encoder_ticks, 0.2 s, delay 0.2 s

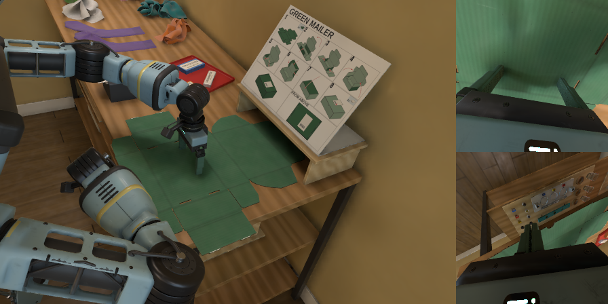R joints 97 31 -95 135 41 -78 111, 370 -29 18, 35 32 -88, 2 94 34, 2. L joints 106 9 -87 62 78 -85 53, 601 44 15, 1 0 -100, 1 100 0, 110. Torso joints 388. Base. Camera 226 -678 747, 44 62 -65, 86 -49 12
3153,2405,962,3580,2510,1158,3309,2,3259,2148,1060,2758,2940,1076,2651,110,388,0,0,2048

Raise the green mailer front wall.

3143,2404,941,3563,2485,1178,3311,0,3248,2157,1052,2784,2937,1075,2667,110,388,0,0,2048
